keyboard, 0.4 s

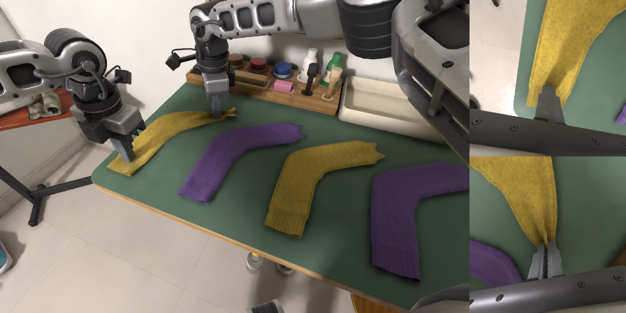R -46 355 469, 0 100 1, -21 -1 98, 4. L -224 352 321, 0 100 0, 93 0 -36, 0. Base. Head -15 48. Camera 1149, 0 74 67, 100 0 0

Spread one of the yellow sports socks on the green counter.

R> z2 L> r4 e1 j1 z43
